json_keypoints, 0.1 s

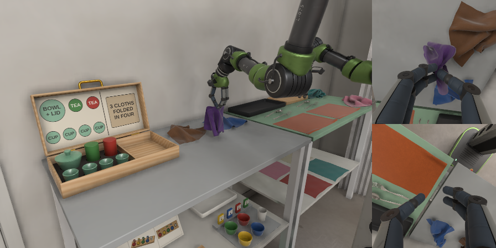R 382 -331 1042, -1 0 -100, -59 81 0, 34, tips 0 -26 146, 12 25 146, -12 25 147. L 559 75 1015, 0 1 -100, 99 11 0, 0, tips 0 14 144, 12 -2 145, -12 0 145. Base. Camera -204 841 1290, 76 -57 -32, -60 -80 -1
{"right": {"points": [382.3, -330.8, 1162.4, 397.6, -353.2, 1042.4, 365.8, -309.3, 1042.4], "thumb": [0.0, -26.2, 145.5], "index": [11.5, 25.3, 146.4], "middle": [-11.5, 25.0, 146.5]}, "left": {"points": [559.8, 74.7, 1134.5, 569.3, 76.5, 1014.5, 549.4, 74.2, 1014.6], "thumb": [0.0, 13.6, 143.9], "index": [11.5, -1.7, 145.3], "middle": [-11.5, 0.3, 145.3]}, "base": [0.0, 0.0, 0.000]}

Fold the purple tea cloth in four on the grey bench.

{"right": {"points": [382.3, -330.8, 1162.3, 397.6, -353.2, 1042.3, 365.7, -309.3, 1042.3], "thumb": [0.0, -26.2, 145.2], "index": [11.5, 25.0, 146.3], "middle": [-11.5, 25.3, 146.6]}, "left": {"points": [548.3, 77.6, 1110.8, 558.8, 78.5, 990.9, 538.8, 77.8, 990.8], "thumb": [0.0, -6.3, 134.2], "index": [11.5, 13.3, 136.8], "middle": [-11.5, 15.7, 136.6]}, "base": [0.0, -0.1, 0.000]}
